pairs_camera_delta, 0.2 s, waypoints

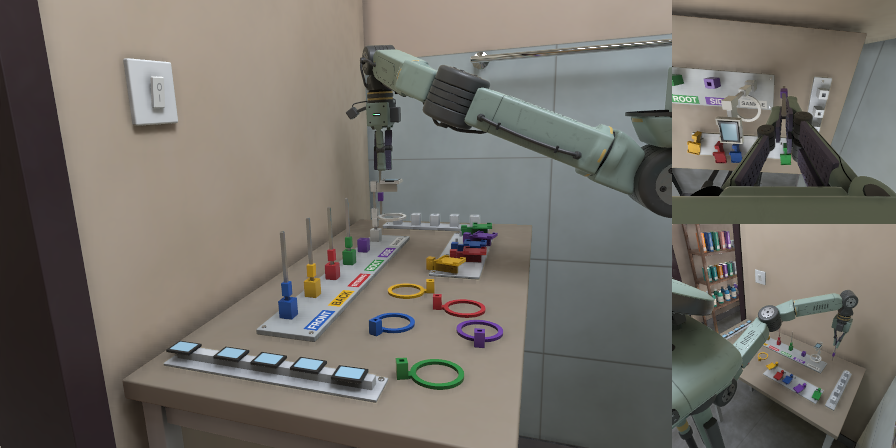R 115 -150 1238, 5 97 23, 30 -23 92, 4. Base. Camera 324, -5 -97 -22

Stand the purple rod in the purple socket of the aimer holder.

position x=-36 y=+10 z=-41 rotation rx=-0.4 ry=-2.2 rz=-0.7 grip=-4 | base forward=-1 left=+0 turn_left=+0.0
